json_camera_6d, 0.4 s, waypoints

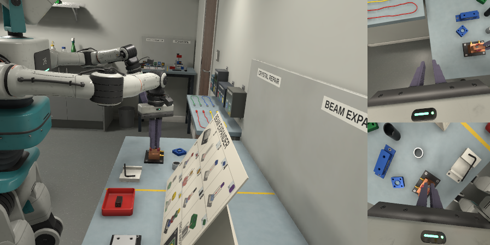R -115 87 1092, -6 95 31, -88 9 -47, 9. L -174 -79 1315, 28 90 32, 7 32 -95, 24. Base. Camera 497, 6 -95 -31
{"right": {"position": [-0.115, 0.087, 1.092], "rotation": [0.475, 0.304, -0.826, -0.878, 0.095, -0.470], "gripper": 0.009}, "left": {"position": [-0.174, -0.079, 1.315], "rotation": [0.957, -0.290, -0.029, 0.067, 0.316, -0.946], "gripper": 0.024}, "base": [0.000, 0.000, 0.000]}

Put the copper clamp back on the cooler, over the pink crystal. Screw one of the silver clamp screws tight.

{"right": {"position": [-0.115, 0.087, 1.092], "rotation": [0.200, 0.319, -0.926, -0.978, 0.003, -0.210], "gripper": 0.000}, "left": {"position": [-0.174, -0.078, 1.316], "rotation": [0.957, -0.288, -0.037, 0.059, 0.315, -0.947], "gripper": 0.024}, "base": [0.000, 0.000, 0.001]}
